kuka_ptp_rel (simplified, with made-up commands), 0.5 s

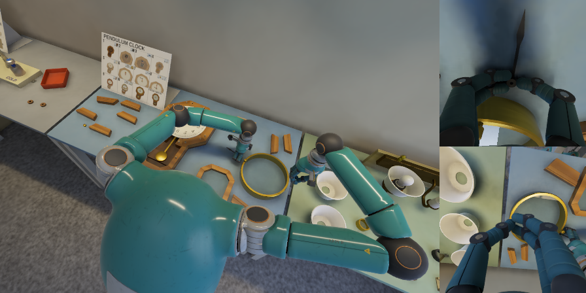R joints 85 112 -43 129 116 -91 -56, 348 -349 200, 0 1 -100, -18 98 1, 0, tips 0 -4 145, 12 6 146, -12 4 147. L joints 104 18 -74 76 -100 87 71, 482 -95 -1, 1 1 -100, 99 -15 1, 8, tips 0 14 129, 12 -10 130, -12 -13 130. Torso joints 407. Base. Camera -109 -154 907, 55 16 -82, 38 -92 7

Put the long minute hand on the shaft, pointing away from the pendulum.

L: PTP_REL {A1 2.21, A2 0.94, A3 1.60, A4 1.20, A5 1.92, A6 2.29, A7 0.57}
L: GRIP(5.8)
